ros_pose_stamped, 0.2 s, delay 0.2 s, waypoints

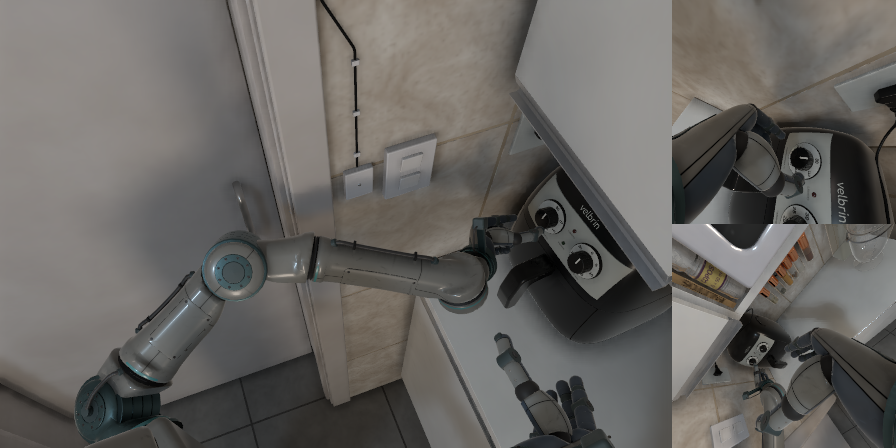R 482 -171 540, 59 75 -30, 45 -62 -64, 93, tips 15 -10 122, 21 103 119, 4 105 123, -13 105 119, -28 101 98. L 783 25 265, 93 -34 -15, -19 -79 58, 34, tips 15 -11 122, 15 -84 123, 6 -36 87, -8 -31 78, -18 -33 71. Camera 226 -187 1116, 30 43 -85, 77 -63 -4
right_pose: {position: {x: 0.4823, y: -0.1710, z: 0.5399}, orientation: {x: -0.804, y: -0.066, z: -0.401, w: 0.433}}
right_gripper: {position: 0.0931}
right_thumb: {thumb_x: 0.0148, thumb_y: -0.0097, thumb_z: 0.1220}
right_index: {index_x: 0.0213, index_y: 0.1034, index_z: 0.1191}
right_middle: {middle_x: 0.0039, middle_y: 0.1051, middle_z: 0.1229}
right_ring: {ring_x: -0.0126, ring_y: 0.1054, ring_z: 0.1195}
right_little: {little_x: -0.0283, little_y: 0.1015, little_z: 0.0984}
left_pose: {position: {x: 0.7827, y: 0.0248, z: 0.2653}, orientation: {x: 0.751, y: 0.107, z: 0.576, w: 0.306}}
left_gripper: {position: 0.0343}
left_thumb: {thumb_x: 0.0153, thumb_y: -0.0106, thumb_z: 0.1220}
left_index: {index_x: 0.0154, index_y: -0.0836, index_z: 0.1226}
left_middle: {middle_x: 0.0060, middle_y: -0.0361, middle_z: 0.0865}
left_ring: {ring_x: -0.0082, ring_y: -0.0315, ring_z: 0.0780}
left_little: {little_x: -0.0183, little_y: -0.0326, little_z: 0.0706}

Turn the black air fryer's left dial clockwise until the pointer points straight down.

right_pose: {position: {x: 0.4829, y: -0.1713, z: 0.5396}, orientation: {x: -0.805, y: -0.066, z: -0.401, w: 0.433}}
left_pose: {position: {x: 0.8163, y: 0.0141, z: 0.2585}, orientation: {x: 0.748, y: 0.104, z: 0.580, w: 0.306}}
left_gripper: {position: 0.0350}
left_thumb: {thumb_x: 0.0153, thumb_y: -0.0107, thumb_z: 0.1221}
left_index: {index_x: 0.0152, index_y: -0.0837, index_z: 0.1226}
left_middle: {middle_x: 0.0057, middle_y: -0.0358, middle_z: 0.0864}
left_ring: {ring_x: -0.0085, ring_y: -0.0313, ring_z: 0.0785}
left_little: {little_x: -0.0176, little_y: -0.0329, little_z: 0.0706}
